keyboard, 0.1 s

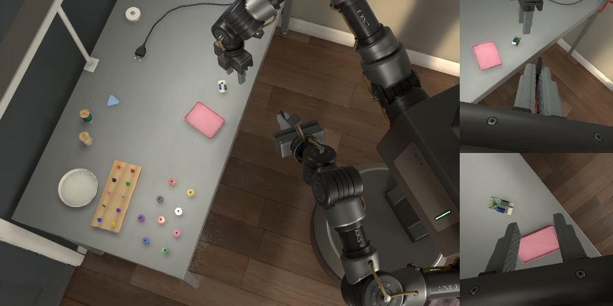R -14 1330 699, 6 99 -14, 69 -15 -71, 41. L 107 1168 488, -30 57 77, 94 5 33, 5. Camera 1472, -2 95 32, 100 2 0

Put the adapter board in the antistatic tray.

R> a8 f11 w8 i1 q10 j1 L> i2 q5 l6 x4
